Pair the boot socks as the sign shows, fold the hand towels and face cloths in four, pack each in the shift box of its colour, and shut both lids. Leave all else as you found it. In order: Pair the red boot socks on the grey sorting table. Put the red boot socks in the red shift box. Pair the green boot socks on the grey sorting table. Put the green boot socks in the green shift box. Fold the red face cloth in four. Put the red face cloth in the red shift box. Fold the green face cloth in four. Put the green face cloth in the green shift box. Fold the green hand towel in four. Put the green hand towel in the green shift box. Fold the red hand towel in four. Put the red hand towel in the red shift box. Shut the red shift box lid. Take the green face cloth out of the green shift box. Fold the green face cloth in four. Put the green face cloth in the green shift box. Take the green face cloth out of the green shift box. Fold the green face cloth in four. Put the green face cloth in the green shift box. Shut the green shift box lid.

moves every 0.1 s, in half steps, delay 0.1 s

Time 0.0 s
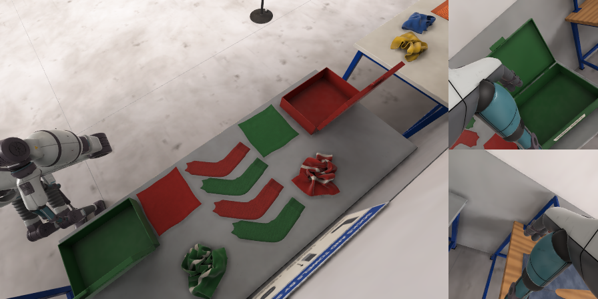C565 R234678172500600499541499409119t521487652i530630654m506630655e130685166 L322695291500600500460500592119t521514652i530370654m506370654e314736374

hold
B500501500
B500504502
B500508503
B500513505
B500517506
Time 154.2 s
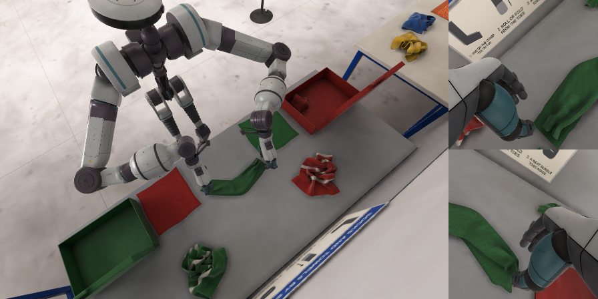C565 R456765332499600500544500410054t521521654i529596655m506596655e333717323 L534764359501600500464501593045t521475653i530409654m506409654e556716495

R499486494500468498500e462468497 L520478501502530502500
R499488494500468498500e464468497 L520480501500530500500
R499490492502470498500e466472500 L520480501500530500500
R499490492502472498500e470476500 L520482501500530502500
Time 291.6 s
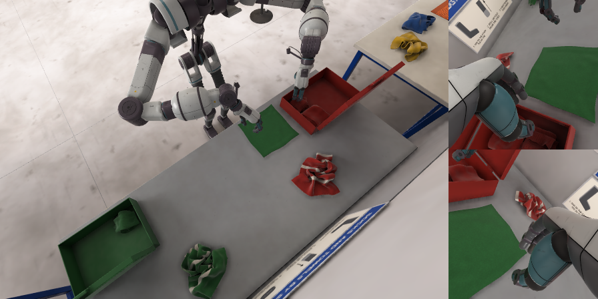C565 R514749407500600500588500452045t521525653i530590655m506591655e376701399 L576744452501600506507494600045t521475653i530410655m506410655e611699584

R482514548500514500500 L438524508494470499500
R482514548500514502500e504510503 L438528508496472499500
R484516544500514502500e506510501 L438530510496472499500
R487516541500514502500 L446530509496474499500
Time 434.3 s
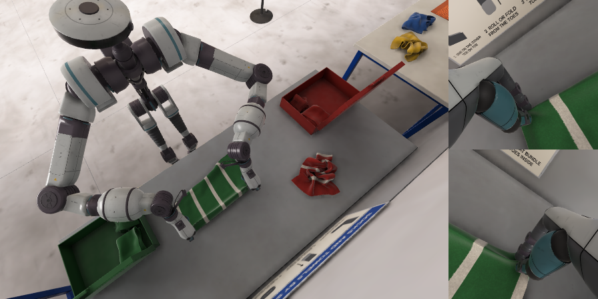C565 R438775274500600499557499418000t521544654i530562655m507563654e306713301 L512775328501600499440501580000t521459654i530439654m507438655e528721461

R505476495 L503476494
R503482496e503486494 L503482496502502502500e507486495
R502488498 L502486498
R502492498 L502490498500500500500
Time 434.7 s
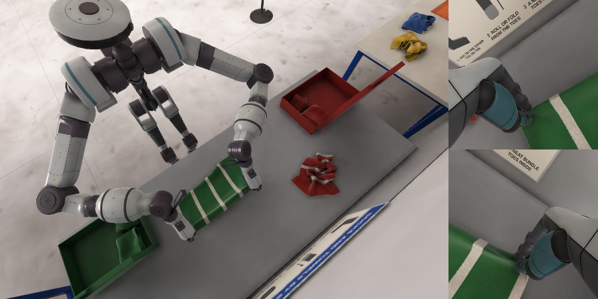C565 R439771274500600499557499418000t521544654i530562655m507563654e307711299 L512771327500600500441500581000t521459654i530439654m507438655e529718460

R500498500502500500500
hold
hold
hold
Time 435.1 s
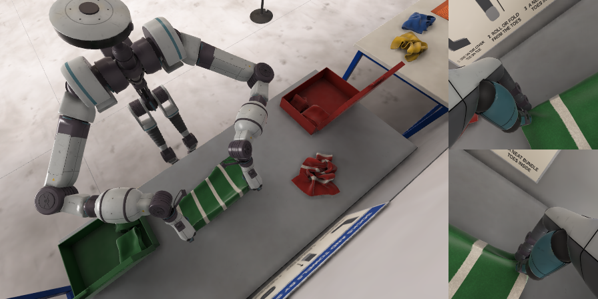C565 R439770274500600500557500418000t521544654i530562655m507563654e307711299 L512770327500600500441500581000t521459654i530439654m507438655e529718460

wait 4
R500488500 L500488500
R500474500 L500474502
R500458502500498500500 L498458502
R497450504 L497452504
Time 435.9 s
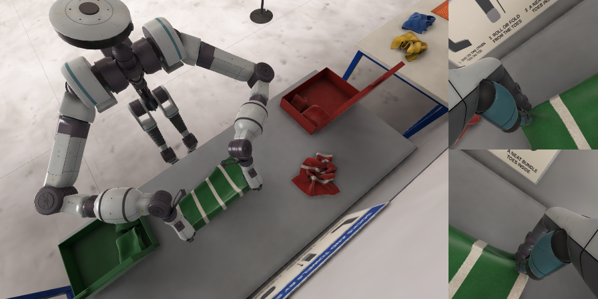C565 R439766273500600500557500418000t521544654i530562655m507563654e306709299 L512767327500600500441500581000t521459654i530439654m507438655e530717459

R497446506 L497446504
R495446505 L495444505e510474497
R495446505 L495446507e510472497
R495446505500498500500 L495444507
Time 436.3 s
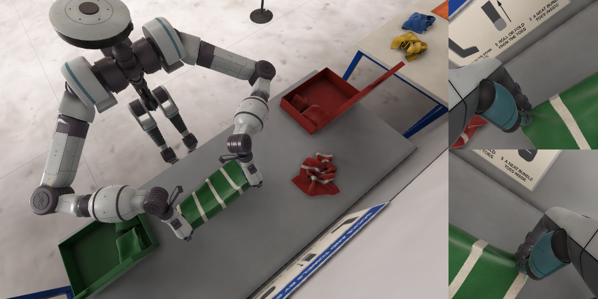C565 R438754275500600500557500418000t521544654i530562655m507563654e306705297 L512755328500600500441500581000t521459654i530439654m507438655e532712459

R495448507e497474492 L495446507
R495444507e497472492 L495446507
R495446509e499476494 L493448509
R494446511500498500500e497478496 L491446511
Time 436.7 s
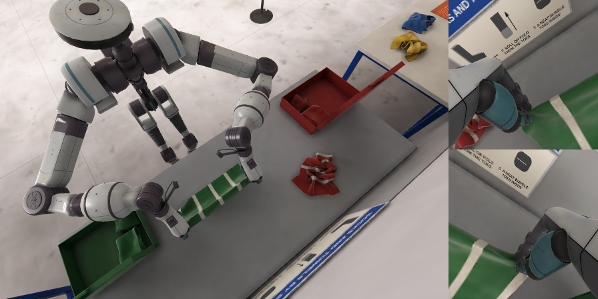C565 R437743276500600500558499419000t521544654i530562655m507563654e305699296 L510744329500600500441500581000t521459654i530439654m507438655e533707459

R490448515e497478496 L490446513
R490446515e497478496 L488448515
R488450517e496478497 L488448517
R487450519 L485450518
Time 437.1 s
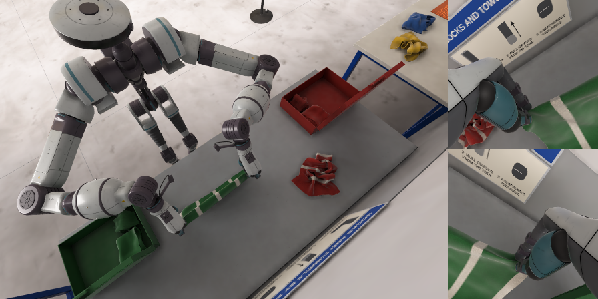C565 R434730280501600499559499419000t521544654i530562655m507563654e303695295 L508731333500600500441500581000t521459654i530439654m507438655e535703459

R487450519 L485450520
R487452521 L485452520
R487456519500498502500 L485456518
R488462517 L488464517
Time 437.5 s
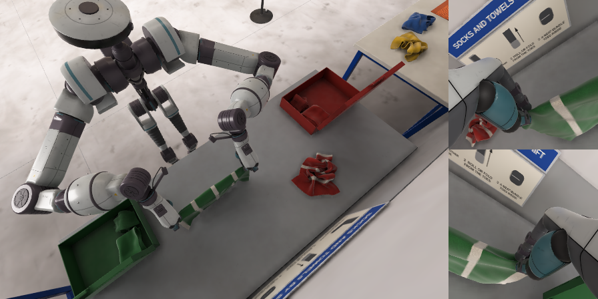C565 R432721283501600499559499419000t521544654i530562655m507563654e302691295 L505721337500600500441501581000t521459654i530439654m507438655e536699459

R490474513 L490472513
R493482509502500500500 L493480507
R497490504 L497490504
hold
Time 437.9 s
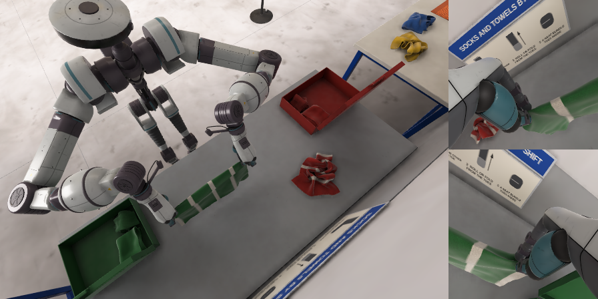C565 R430716286500600500559500419000t521544654i530562655m507563654e301689295 L503716339500600500441500581000t521459654i530439654m507438655e536697459

hold
hold
hold
hold
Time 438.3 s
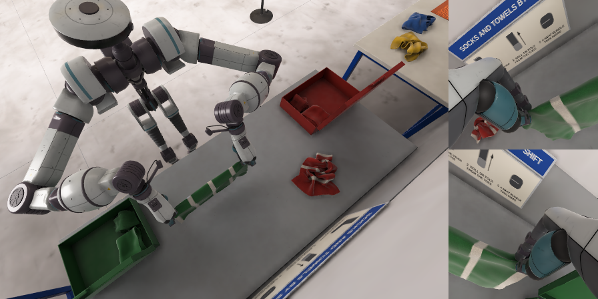C565 R430716286500600500559500419000t521544654i530562655m507563654e302689295 L503716339500600500441500581000t521459654i530439654m507438655e536697459

hold
hold
hold
hold
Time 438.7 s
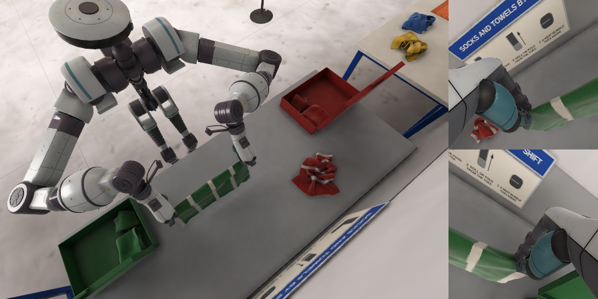C565 R430716286500600500559500419000t521544654i530562655m507563654e302689295 L503716339500600500441500581000t521459654i530439654m507438655e536697459

hold
hold
hold
hold
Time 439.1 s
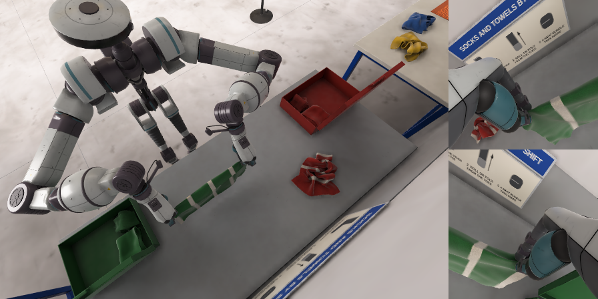C565 R430716286500600500559500419000t521544654i530562655m507563654e302689295 L503716339500600500441500581000t521459654i530439654m507438655e536697459

hold
hold
hold
hold
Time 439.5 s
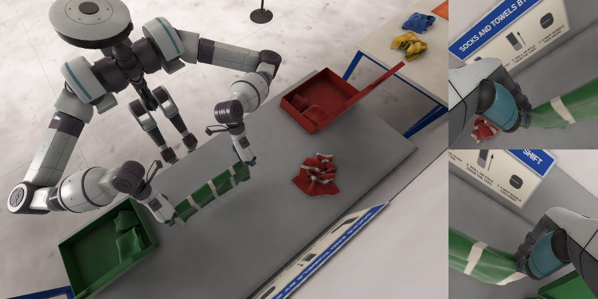C565 R430716286500600500559500419000t521544654i530562655m507563654e302689295 L503716339500600500441500581000t521459654i530439654m507438655e536697459

hold
hold
hold
hold
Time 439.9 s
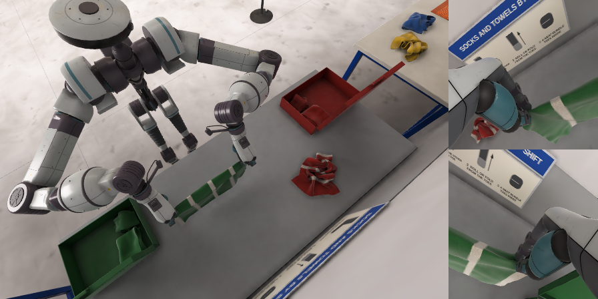C565 R430716286500600500559500419000t521544654i530562655m507563654e302689295 L503716339500600500441500581000t521459654i530439654m507438655e536697459

hold
hold
hold
hold
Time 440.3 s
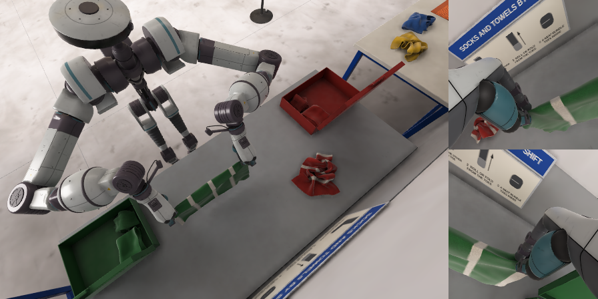C565 R430716286500600500559500419000t521544654i530562655m507563654e302689295 L503716339500600500441500581000t521459654i530439654m507438655e536697459

hold
hold
hold
hold
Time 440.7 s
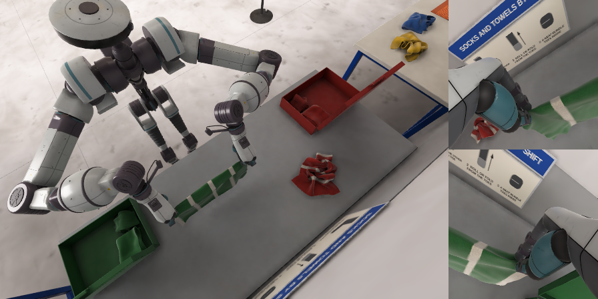C565 R430716286500600500559500419000t521544654i530562655m507563654e302689295 L503716339500600500441500581000t521459654i530439654m507438655e536697459

hold
hold
hold
hold
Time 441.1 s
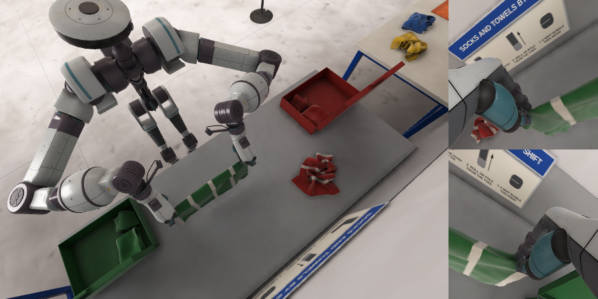C565 R430716286500600500559500419000t521544654i530562655m507563654e302689295 L503716339500600500441500581000t521459654i530439654m507438655e536697459

hold
hold
hold
hold
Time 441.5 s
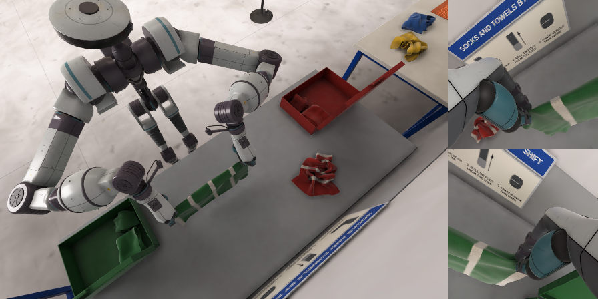C565 R430716286500600500559500419000t521544654i530562655m507563654e302689295 L503716339500600500441500581000t521459654i530439654m507438655e536697459

hold
hold
hold
hold
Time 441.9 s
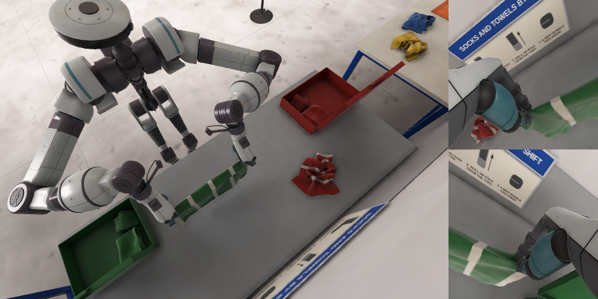C565 R430716286500600500559500419000t521544654i530562655m507563654e302689295 L503716339500600500441500581000t521459654i530439654m507438655e536697459

hold
hold
hold
hold
hold
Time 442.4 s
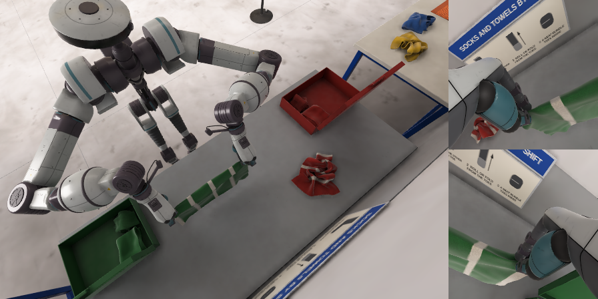C565 R430716286500600500559500419000t521544654i530562655m507563654e302689295 L503716339500600500441500581000t521459654i530439654m507438655e536697459

hold
hold
hold
hold
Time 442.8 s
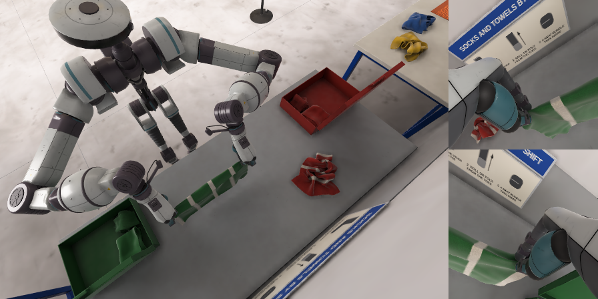C565 R430716286500600500559500419000t521544654i530562655m507563654e302689295 L503716339500600500441500581000t521459654i530439654m507438655e536697459

R500510500 L500512500
R500522500 L500524500e501504506
R500536498e494508503 L500538498e499510508
R503544496 L503544494e497516510
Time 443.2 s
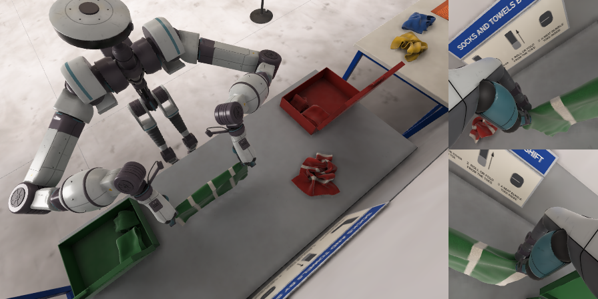C565 R430720286500600500559500419000t521544654i530562655m507563654e301691295 L503721339500600500441500581000t521459654i530439654m507438655e536699460

R507546491 L507546491500500502500
R510548487 L510546487
R515542482 L515544482
R515540478 L517540478
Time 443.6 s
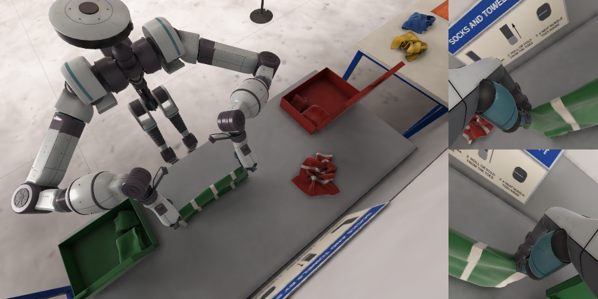C565 R432730283500600500559500420000t521544654i530562655m507563654e302695296 L505730336499600501441499581000t521459654i530439654m507438655e535703460

R518538474 L520538474
R520534472 L520534472
R520536472 L520534472
R520536472 L520536474
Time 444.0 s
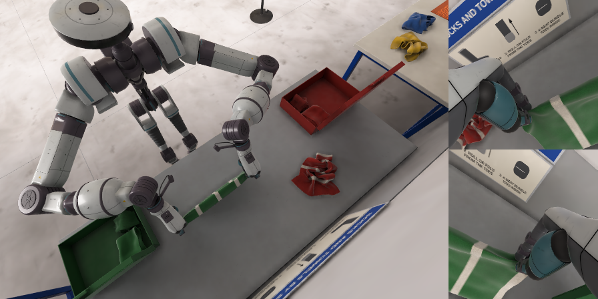C565 R436737278500600500559500420000t521544654i530562655m507563654e305698296 L509738330499600501441499581000t521459654i530439654m507438655e534706458

R520536472 L520536474e495510489
R520534472 L520536472e496508487
R520534472 L520534472
R520534472e516508498 L520534472
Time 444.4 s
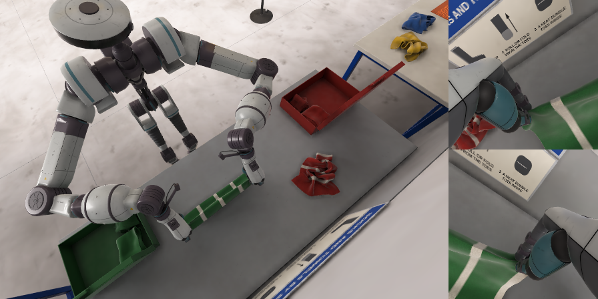C565 R441746271500600500559500420000t521544654i530562655m507563654e309702296 L514747324499600501441499581000t521459654i530439654m507438655e532709455

R520534470 L522532471
R522532471 L522532471
R522532471 L522532471
R522530469 L522532469
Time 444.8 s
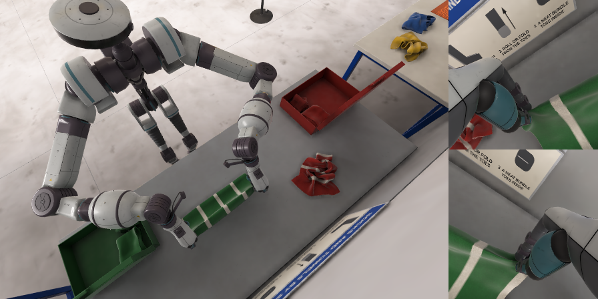C565 R446752265500600500559501420000t521544654i530562655m507563654e314704295 L518753318499600501441499581000t521459654i530439654m507438655e531712451

R522530469 L522530469
R522530469 L522530469
R522530469 L522530469
R522530469e524506499 L524528471e493504479
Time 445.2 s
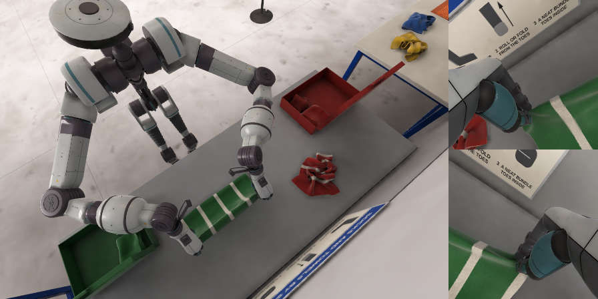C565 R450759258500600500559501420000t521544654i530562655m507563654e319707296 L523760311499600501441499581000t521459654i530439654m507438655e529714446

R522528469 L522528469e493504477
R523526467 L525526467e491506475
R523528467 L522530469e489510474
R525526467 L523524467e489506474
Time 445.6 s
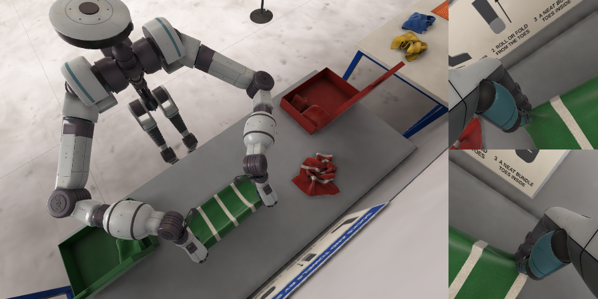C565 R456765251500600501559501420000t521544654i530562655m507563654e326709295 L528766304499600501441499581000t521459654i530439654m507438655e527715440

R522522471 L522522471
R519520476 L520520474
R513514479 L515514482
R508510485 L510508487
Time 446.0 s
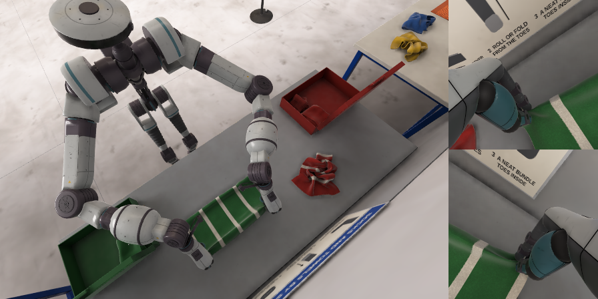C565 R460769246500600500559501420000t521544654i530562655m507563654e331710296 L532770299499600501441499581000t521459654i530439654m507438655e525716435

R505504495 L505504493
hold
hold
hold
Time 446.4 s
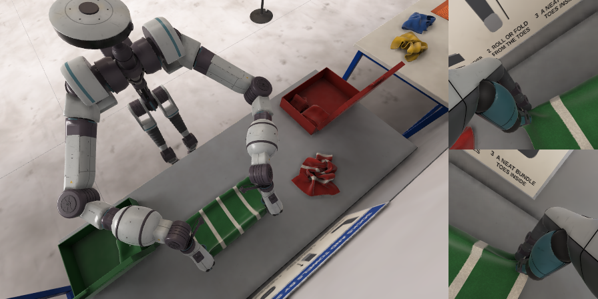C565 R460770245500600500559500420000t521544654i530562655m507563654e332711296 L533771298499600500441500581000t521459654i530439654m507438655e524717435

hold
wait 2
R496494503 L497492506
R493488509 L492486511
R488482515 L488480517
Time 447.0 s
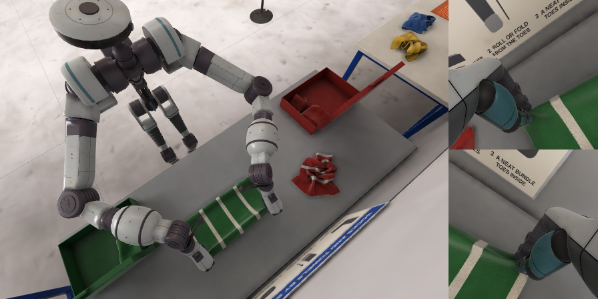C565 R459768246500600500559500420000t521544654i530562655m507563654e331710296 L532769299500600500441500581000t521459654i530439654m507438655e525716436

R485480520 L483480520
R481482524 L483480524500500498500
R480484526 L482484526
R482488526 L482486526
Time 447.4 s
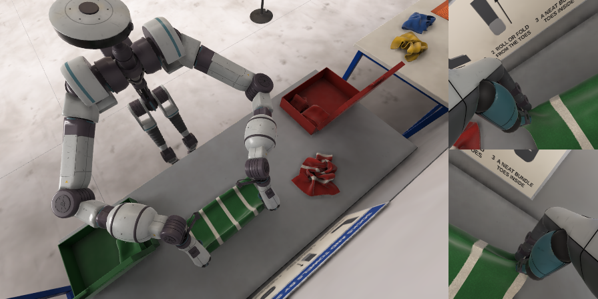C565 R456765251500600500559499420000t521544654i530562655m507563654e326709296 L529765304501600500441501581000t521459654i530439654m507438655e526716440

R482488526e476490499 L480488526e509492521
R480490526 L480492528e509492521
R480492528 L480494528
R478500529 L478500527
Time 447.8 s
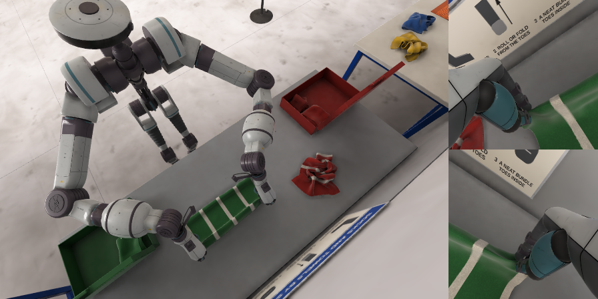C565 R452763256500600500559499420000t521544654i530562655m507563654e320708296 L525763310501600500441501581000t521459654i530439654m507438655e528715445

R478502527 L480502528
R480506528 L480506528
R480508528 L480508528
R480512528 L480512528
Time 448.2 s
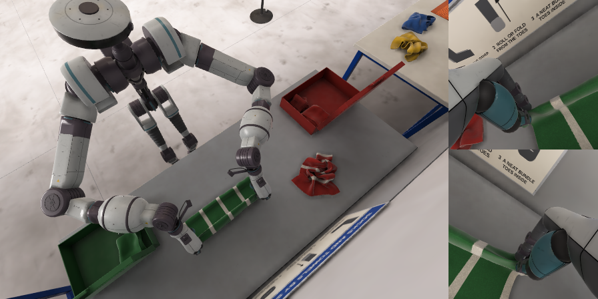C565 R447764262500600500559500419000t521544654i530562655m507563654e315709297 L520764316501600500441501581000t521459654i530439654m507438655e529716450

R482516526 L482514526
R485518520 L485516520
R488516517 L488518517
R491514511 L491516511
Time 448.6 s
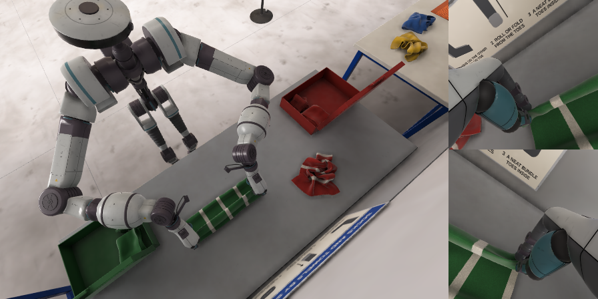C565 R444767267500600500559500419000t521544654i530562655m507563654e311711298 L517768320501600500441500581000t521459654i530439654m507438655e528718454

R495512507 L495510507
R497506504e498494498 L497504504
Le504494501
R500498500
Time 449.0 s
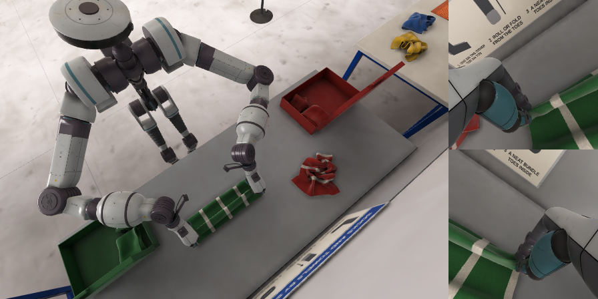C565 R443769268500600500559500420000t521544654i530562655m507563654e310710298 L516769322500600500441500581000t521459654i530439654m507438655e529718455

hold
hold
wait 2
R507494493 L505494493
R512488485 L512488483
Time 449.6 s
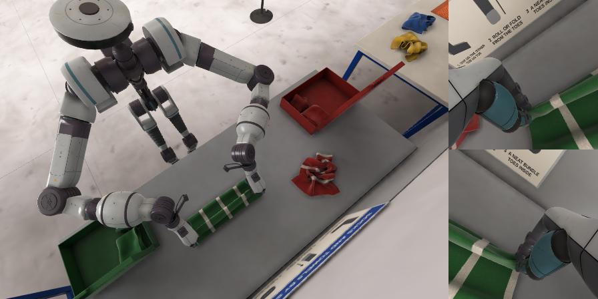C565 R443768268500600500559500420000t521544654i530562655m507563654e311710298 L516769321500600500441500581000t521459654i530439654m507438655e529718455

R520482474 L520482472
R525484467 L525484467500498502500
R527486463 L527486463
R527490463 L529490463
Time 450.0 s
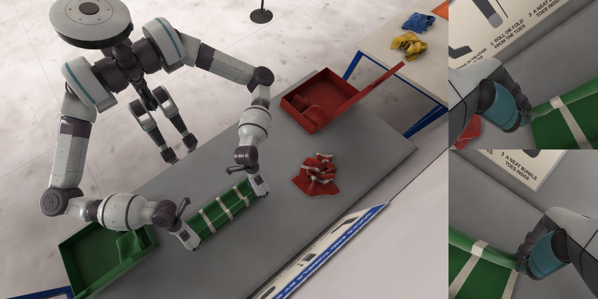C565 R448765261500600500559500420000t521544654i530562655m507563654e316709297 L521765314499600500440500580000t521459654i530439654m507438655e528717449

R529496461 L529496463
R529502461e535494495 L527502461e494492469
R527508461 L527508461
R525512461 L529510461
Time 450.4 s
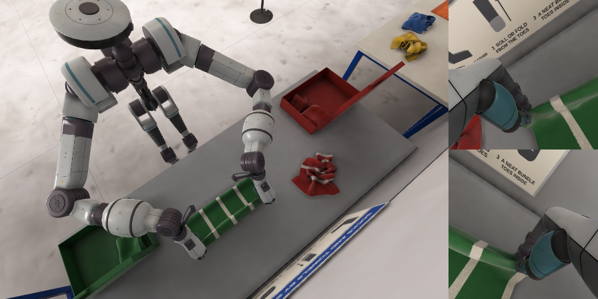C565 R454765254500600500559500420000t521544654i530562655m507563654e324708296 L526765307499600500440499580000t521459654i530439654m507438655e527715442

R527518463 L527518463
R527514463 L527514463
R527512463 L527512463
R525512463 L527512463
